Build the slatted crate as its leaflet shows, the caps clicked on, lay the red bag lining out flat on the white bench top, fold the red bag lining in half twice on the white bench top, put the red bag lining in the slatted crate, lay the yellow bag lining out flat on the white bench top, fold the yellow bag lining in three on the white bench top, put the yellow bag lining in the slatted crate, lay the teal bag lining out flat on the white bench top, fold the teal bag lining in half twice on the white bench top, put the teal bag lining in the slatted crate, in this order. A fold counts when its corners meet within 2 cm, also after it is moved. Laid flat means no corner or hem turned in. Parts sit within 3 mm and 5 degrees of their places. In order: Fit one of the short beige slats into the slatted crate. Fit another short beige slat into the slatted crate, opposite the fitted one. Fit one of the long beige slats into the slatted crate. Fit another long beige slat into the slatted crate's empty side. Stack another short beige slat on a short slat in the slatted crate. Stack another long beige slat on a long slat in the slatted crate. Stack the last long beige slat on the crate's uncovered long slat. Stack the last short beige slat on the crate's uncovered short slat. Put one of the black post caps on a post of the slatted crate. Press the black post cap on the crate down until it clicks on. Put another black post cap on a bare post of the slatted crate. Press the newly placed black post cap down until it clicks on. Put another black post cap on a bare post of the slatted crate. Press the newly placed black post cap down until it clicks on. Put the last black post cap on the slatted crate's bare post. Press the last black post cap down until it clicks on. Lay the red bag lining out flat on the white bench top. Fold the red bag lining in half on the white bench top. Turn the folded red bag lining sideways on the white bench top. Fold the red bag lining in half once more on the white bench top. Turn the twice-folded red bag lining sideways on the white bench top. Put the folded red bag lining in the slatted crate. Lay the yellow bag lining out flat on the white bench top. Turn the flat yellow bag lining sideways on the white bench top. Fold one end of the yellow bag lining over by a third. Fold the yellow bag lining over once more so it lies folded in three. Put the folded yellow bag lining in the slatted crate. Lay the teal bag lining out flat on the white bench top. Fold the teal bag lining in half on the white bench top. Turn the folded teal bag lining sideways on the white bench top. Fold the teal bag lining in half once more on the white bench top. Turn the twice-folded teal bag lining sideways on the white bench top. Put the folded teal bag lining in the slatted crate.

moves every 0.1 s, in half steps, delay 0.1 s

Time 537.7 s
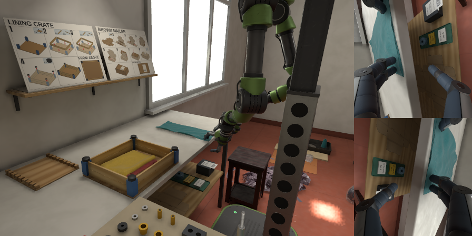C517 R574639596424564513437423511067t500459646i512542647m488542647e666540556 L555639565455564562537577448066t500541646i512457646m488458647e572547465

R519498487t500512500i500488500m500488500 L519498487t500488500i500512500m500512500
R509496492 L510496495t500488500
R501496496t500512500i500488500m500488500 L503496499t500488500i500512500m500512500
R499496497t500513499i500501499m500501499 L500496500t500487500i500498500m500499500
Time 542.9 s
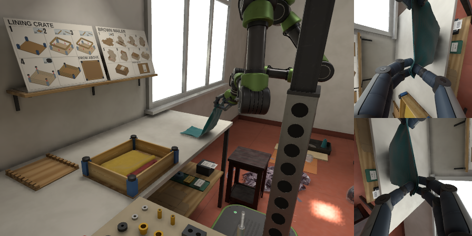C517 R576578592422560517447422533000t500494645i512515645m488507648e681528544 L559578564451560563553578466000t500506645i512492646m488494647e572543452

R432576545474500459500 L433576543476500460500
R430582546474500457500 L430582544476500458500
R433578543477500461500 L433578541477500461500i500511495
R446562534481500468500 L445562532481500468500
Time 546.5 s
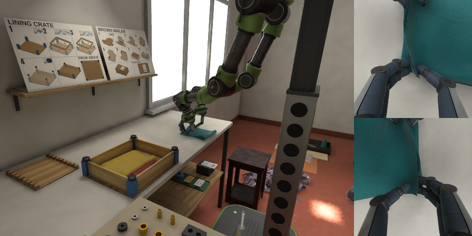C517 R533628620463592490417472549017t500482645i512517646m488516646e608544590 L517628591491593537583527451016t500517645i512484646m488484647e553541512

R482442509507500511500 L484444509507500511500
R485436508508500513500t500501500 L485438508508500513500
R488444504506500513500 L487442506508500513500
R493460502505500510500 L492458504
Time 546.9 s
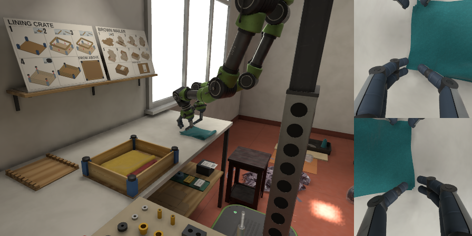C517 R530620622459591493419467548019t500481645i512517646m488517646e610545589 L514621593487591539581533452018t500518645i512483647m488483646e554542509

hold
hold
hold
hold
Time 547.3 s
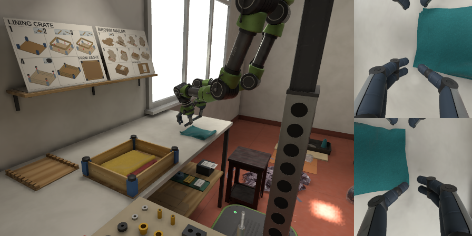C517 R529616623455589495420462548018t500482645i512517646m488517646e612545588 L513616593483590541580537452018t500518645i512483647m488483646e556543508

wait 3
L501498498
R503498497 L501498496
hold
hold
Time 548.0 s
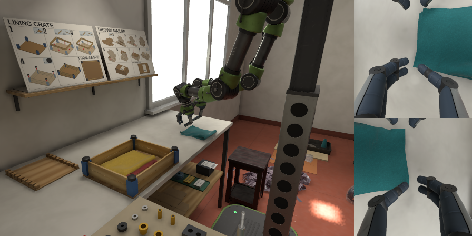C517 R529616622455589495420462548018t500482645i512517646m488517646e612545588 L513616593483590541580537452018t500518645i512483647m488483646e556543508

R501498498
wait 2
Rt500497500i500503500m500503500 L503498497501494498500t500503500i500497500m500497500
L508498494498488493500
L516498491496474488500
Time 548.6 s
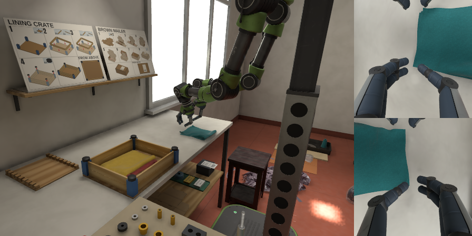C517 R529615622455589495420462548019t500482645i512517647m488518646e612545588 L513616593483590541580537453019t500519645i512483647m488482646e556543507

L522500484494462481500
R501500498501498498500 L530500481491448476500
R501502496503496497500 L536500476490438473500
R497508495509488492500 L538498475488430473500
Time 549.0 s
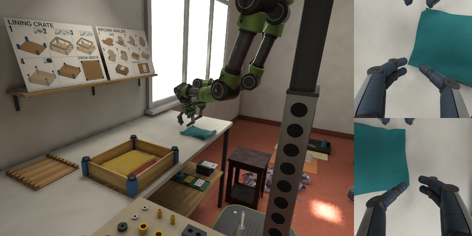C517 R529616622455589495420463547024t500479645i512520647m488520646e612545588 L516616591484592535591528468024t500521645i512480647m488480646e557544506

R494514492517480489500 L538498475488428473500
R489522488523468482500 L541500474487426475500
R487528483527460477500 L538500475487426477500
R487526483527460477500 L541500474486426480500
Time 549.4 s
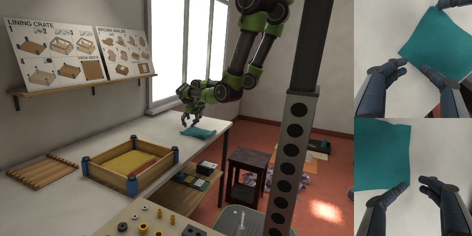C517 R528618622461592497414464537024t500479645i512520647m488520646e610545588 L522616587487596523599512505024t500521645i512480647m488480646e560545502

R490522486522466480500 L538500475487424483500
R492514491515478488500 L541500474486424487500
R497506495509488492500 L540500476485424489500
L540500476484424490500
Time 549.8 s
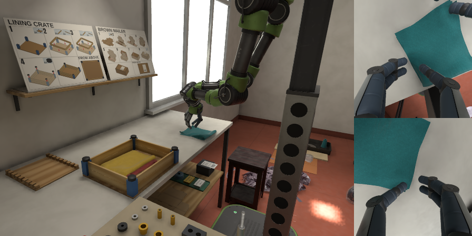C517 R527622620472596502405471514024t500479645i512520647m488520646e603543587 L529616583490599510589505546024t500521645i512480647m488480646e564547496

L540500476484424492500
R503500499 L540500476482424496500
L540500476482424498500
L540504476482424502500
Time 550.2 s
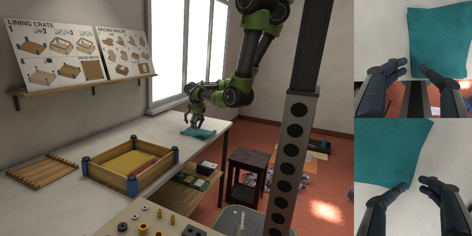C517 R527622619473596504405473512024t500479645i512520647m488520646e602543587 L536616578493600494558508581024t500521645i512480647m488480646e569548490

L537508477482428502500
L532518481486440504500
L526526486488452504500
L517532489492468504500
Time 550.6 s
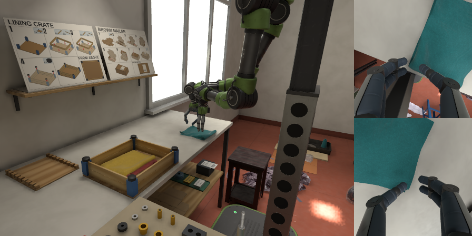C517 R527623619473596504405473512024t500479645i512520647m488520646e602542587 L541618575496599484526517595024t500521645i512480647m488480646e571548487

L511528493495482503500
L506520496
hold
hold
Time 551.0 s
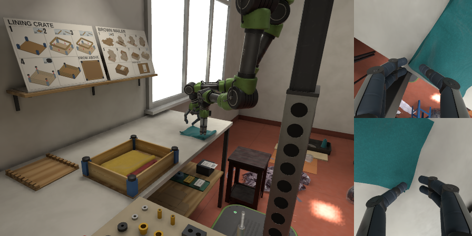C517 R527623619473596504405473512024t500479645i512520647m488520646e602542587 L543623573497598480512521597024t500521645i512480647m488480646e571548487

hold
hold
R501504498 L501506498
R501512498 L501514498
R501524498 L501524498
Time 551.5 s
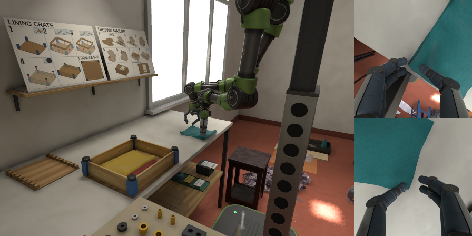C517 R527623619473596504405473512024t500479645i512520647m488520646e602542587 L543623573497598480512521597024t500521645i512480647m488480646e571548487

R501530498 L501530498
R503528499 L501528498
R500518500 L501520498
hold
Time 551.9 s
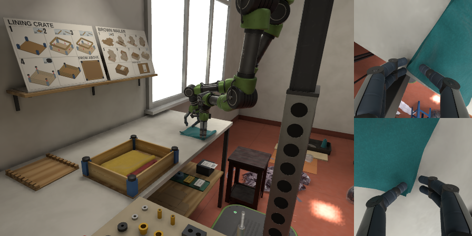C517 R527627619473596504405473512024t500479645i512520647m488520646e601542588 L543627573497598479512521597024t500521645i512480647m488480646e571548488

R501504498
R503500499
hold
hold
R501502498 L503502499
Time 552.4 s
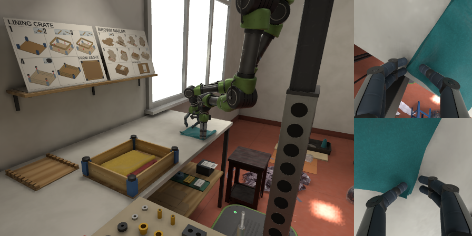C517 R527629619473596504405473512023t500480645i512520647m488520646e600542588 L543629573497598480512521597024t500521645i512480647m488480646e570548489

hold
R501502498t500499501 L503504499
Rt500498501
R500504500 L501504498
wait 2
Lt500502501
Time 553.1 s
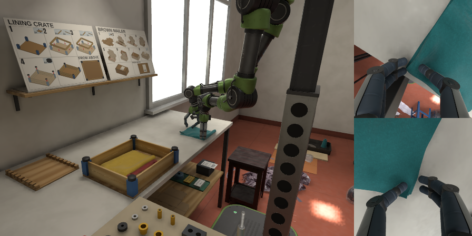C517 R526629619473596504404473512023t500480645i512520647m488520646e600541588 L543629573497598480512520597023t500520645i512480647m488480646e570548489

hold
Rt500497501
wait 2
R504504499499502502500 L499504497498502499500
R511504499499508502500 L495504496498508499500t500503501
R521504501500518500500t500497501 L485504495498520499500
R533502503500532500500 L469504492500536500500
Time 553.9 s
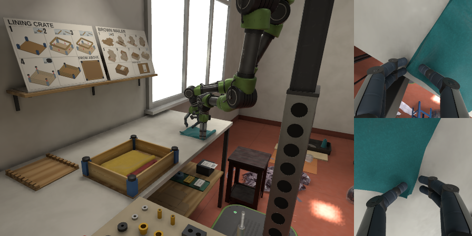C517 R527629619473596504405472515023t500481645i512520647m488520646e601542588 L542629573497598480516520597023t500520645i512480647m488480646e570548489

R543502504500546500500 L454504493500552500500t500503502
R551502505500558500500t500495502 L438504496500566500500
R554502502498566499500 L429504503500574500500
R556504496498568499500 L425506508500578500500t500504501
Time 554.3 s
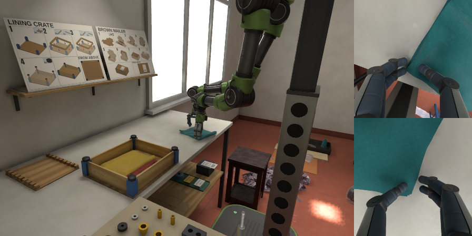C517 R533629620475596511412472538023t500480645i512520647m488520646e606544587 L535629573492598482542520589023t500520646i512480647m488480646e569548491

R558504490500570500500t500495501 L427506515499578502500
R562504479500570500500 L434506520499578502500
R566504467500570500500t500494501 L444504523499578502500
R572504457498570499500 L456504525498580499500
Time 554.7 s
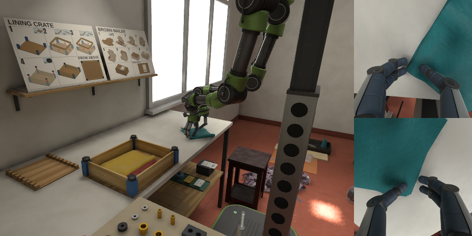C517 R542629619481596520433472568023t500480645i512520647m488520646e614546584 L524629576484598487575520563023t500520645i512480647m488480646e562546499

R573504447498570499500 L466504526498580499500
R572504438498570499500 L473504529499580502500
R564504435500568500500 L478504533499576502500t500504501
R555502436500564500500 L484504535499572502500t500504502
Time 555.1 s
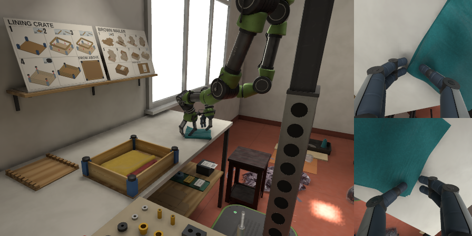C517 R553629611490596525464473589024t500479645i512520647m488520646e627548578 L518629580481598495595520524024t500521645i512480647m488480646e556543509

R544502445500554500500t500494502 L487504532500560500500
R531504458500542500500 L491506527500546500500
R520504473500528500500 L494506517499530502500
Lt500504501
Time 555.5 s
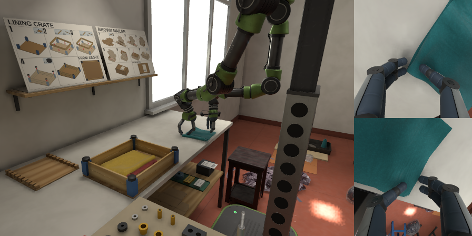C517 R560628603497596527491472596024t500479646i512520647m488520646e637548573 L516629585480598502598520492024t500521646i512480647m488480646e552539517

R507504492
hold
hold
hold
R503498497 L500498500
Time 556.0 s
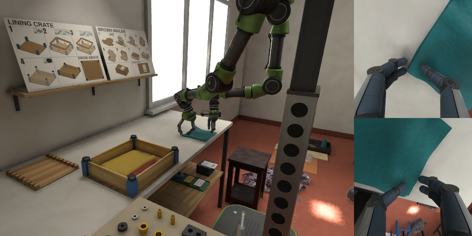C517 R561628602498596527495472596024t500479646i512520647m488520646e638548573 L515629586480598502597520488024t500522646i512480647m488480646e551538519

R501488498 L500490500
R501466498 L500472500t500503501
R501444498500498500500 L503454499
R503426497501492503500t500502499 L503440499t500498499
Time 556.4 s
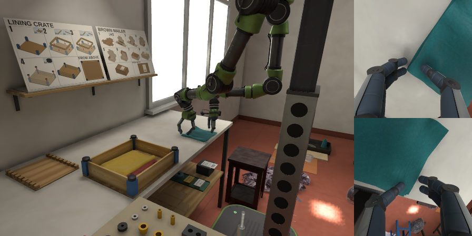C517 R561626602499596527495473596029t500474647i512520647m488520646e639548572 L515627586480598502597521488027t500524647i512480647m488480646e551539518

R506420494500484506500t500504498 L503438497t500497499
R509428492501472511500t500505498 L503448499
R510444491502460513500t500498499i500505500m500505500 L503462499t500503499i500496499m500496500
R512466489506448519500t500488500i500514500m500513500 L503472497502502501500t500512500i500487500m500487500
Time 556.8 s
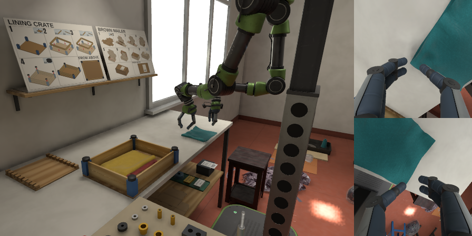C517 R561613601492596527486472595025t500478645i512520647m488520646e643548571 L516617586479598502597521488025t500522646i512480647m488480646e553540515

R515482488509440522500t500480500i500521500m500521500 L509476492503506503500t500520500i500479500m500479500
R518494485513436523500t500481500i500520500m500519500 L520476484508514507500t500519500i500480500m500480500
R518498485517434525500i500513500 L535476472513522513500
R518500483523434527500 L551478456519532519500
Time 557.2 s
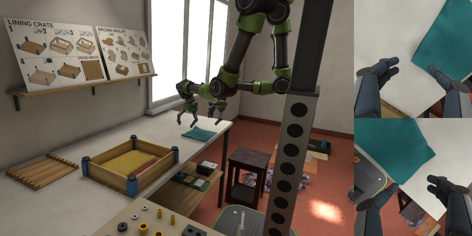C517 R563610599469591525457462582067t500458645i512541647m488541647e653546566 L518613585477597508595524483066t500542646i512459647m488459647e557543509

R516500484526434528500 L564482443525542527500
R516500484531436527500 L577490435526550534500
R516502484533440528500 L583496429526552541500
R516506484535444527500 L586500428526552547500
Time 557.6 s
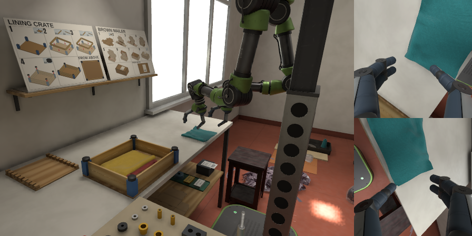C517 R565610597446581523439443555070t500456645i512543647m488543646e664542563 L529611576465589528583544465070t500544645i512457646m488457647e570548488

R515514486536448525500 L583504429526550549500
R512532489533456522500 L577514435522546548500
R511554491528466518500 L566530442519538544500
R508576494521478513500 L551556456513528536500
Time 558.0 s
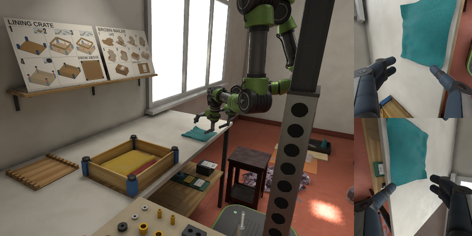C517 R567613595432570521436429529071t500456645i512543647m488543646e671539561 L541612566454575548559566454070t500544645i512457646m488457646e577547468

R506588496514486509500 L538576469510520527500
R503586497 L524588481506512515500
R501574498 L512588489
R500552500 L504572495501502503500
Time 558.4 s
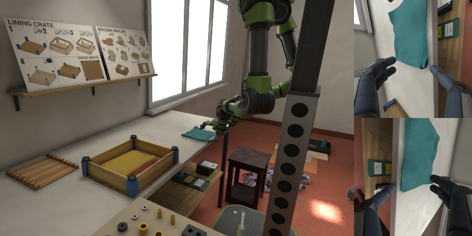C517 R568627594426564520438423518071t500456645i512543647m488543646e672539562 L546623562449565557544576452070t500544645i512457646m488457646e575545457

R500530500 L503552499
R502514501 L501530498
hold
hold
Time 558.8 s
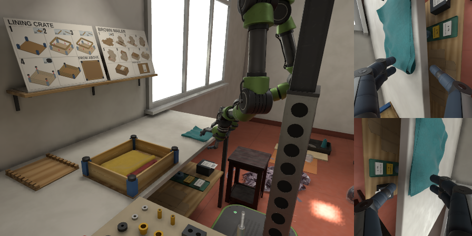C517 R568632594426564521438423517071t500456645i512543647m488543646e669540563 L547632561449564557543577452070t500544645i512457646m488457646e575546460

hold
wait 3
R500500500 L501500503
hold
hold
